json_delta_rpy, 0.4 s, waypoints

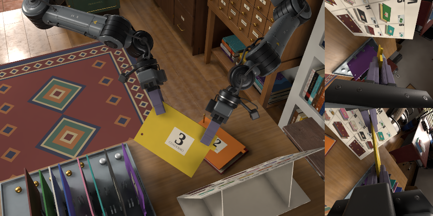R 585 -57 331, 71 28 -65, 70 -22 68, 9. L 668 75 284, 52 -48 -71, 71 -21 67, 9. Base. Camera 1271 -58 1081, -68 1 -73, 3 100 -2

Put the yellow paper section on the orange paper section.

{"right": {"position": {"x": 0.6, "y": 0.2, "z": 0.7}, "rotation": {"roll": 0.1, "pitch": -0.2, "yaw": -0.1}, "grip": 0.32}, "left": {"position": {"x": 0.1, "y": 0.0, "z": 0.2}, "rotation": {"roll": 0.1, "pitch": 0.0, "yaw": 0.0}, "grip": 0.00}, "base": {"forward": 0.0, "left": 0.1, "turn_left": 0.0}}
